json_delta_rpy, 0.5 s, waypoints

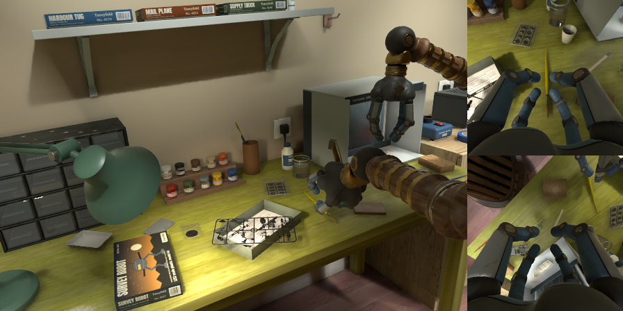R 468 -229 201, 5 15 -99, 84 -54 -4, 40, tips 0 -30 179, 30 0 179, 0 30 179, -30 0 179. L 611 -26 65, 49 -58 -64, -25 -80 54, 34, tips 0 27 179, 26 0 179, 0 -27 179, -27 0 179. Camera 385 934 574, 45 -82 -35, -89 -45 -8

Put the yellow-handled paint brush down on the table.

{"right": {"position": {"x": -0.2, "y": 0.1, "z": 0.1}, "grip": 0.21, "thumb": {"thumb_x": 0.0, "thumb_y": -0.1, "thumb_z": 0.0}, "index": {"index_x": 0.1, "index_y": 0.0, "index_z": 0.0}, "middle": {"middle_x": 0.0, "middle_y": 0.4, "middle_z": 0.3}, "ring": {"ring_x": 0.2, "ring_y": -0.3, "ring_z": 0.4}}, "left": {"position": {"x": -5.4, "y": 70.0, "z": 79.2}, "rotation": {"roll": 4.2, "pitch": 3.7, "yaw": 7.0}, "grip": 0.31, "thumb": {"thumb_x": 0.0, "thumb_y": 12.8, "thumb_z": 0.0}, "index": {"index_x": 13.2, "index_y": 0.0, "index_z": 0.1}, "middle": {"middle_x": 0.0, "middle_y": -12.8, "middle_z": 0.0}, "ring": {"ring_x": -12.8, "ring_y": 0.0, "ring_z": 0.0}}}
